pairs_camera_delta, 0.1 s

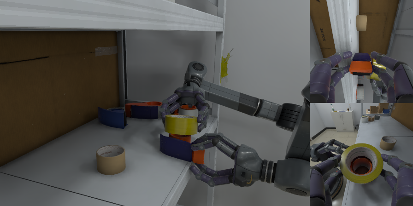R 92 63 885, -28 70 -66, -95 -8 31, 101, tips 23 -60 176, 22 60 176, -22 56 176, -22 -56 176. L 132 159 788, -88 -13 46, 0 -96 -26, 50, tips 22 34 176, 22 -35 176, -22 -36 176, -22 38 176. Camera 1359, 0 -97 -26

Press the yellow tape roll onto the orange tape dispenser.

R: position x=-1 y=+5 z=-1 rotation rx=-0.1 ry=-0.1 rz=+0.0 grip=-15 thumb thumb_x=-1 thumb_y=+52 thumb_z=-12 index index_x=+0 index_y=-74 index_z=-26 middle middle_x=+0 middle_y=-72 middle_z=-27 ring ring_x=+0 ring_y=+71 ring_z=-27 | L: position x=-1 y=+2 z=+1 rotation rx=-0.3 ry=+0.1 rz=-0.1 grip=+1 thumb thumb_x=+0 thumb_y=+0 thumb_z=+0 index index_x=+0 index_y=-1 index_z=+0 middle middle_x=+0 middle_y=+43 middle_z=-17 ring ring_x=+0 ring_y=-43 ring_z=-15
